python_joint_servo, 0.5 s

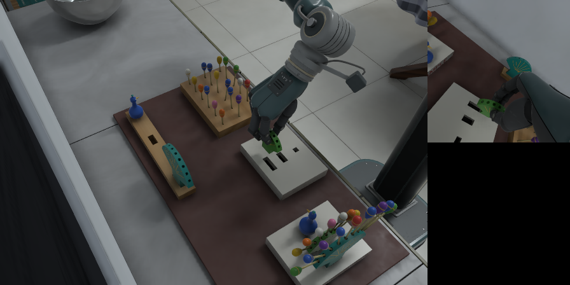R joints 79 41 -82 115 46 -83 74, 550 -61 978, 2 0 -100, 100 0 2, 7, tips 15 36 124, 24 57 126, 7 58 125, -10 43 56, -22 41 51. Torso joints 699. Base. Camera 905 301 1585, -32 -52 -79, -85 53 0
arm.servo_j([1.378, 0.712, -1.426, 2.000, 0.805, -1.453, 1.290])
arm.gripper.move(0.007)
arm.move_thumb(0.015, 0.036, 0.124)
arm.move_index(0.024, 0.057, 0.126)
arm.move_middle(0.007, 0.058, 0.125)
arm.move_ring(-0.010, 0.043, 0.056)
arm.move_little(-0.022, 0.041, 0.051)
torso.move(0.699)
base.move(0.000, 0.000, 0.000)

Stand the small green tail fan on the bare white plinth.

arm.servo_j([1.366, 0.671, -1.444, 2.064, 0.774, -1.513, 1.376])
arm.gripper.move(0.000)
arm.move_thumb(0.018, 0.057, 0.116)
arm.move_index(0.021, 0.047, 0.121)
arm.move_middle(0.006, 0.049, 0.121)
arm.move_ring(-0.010, 0.043, 0.055)
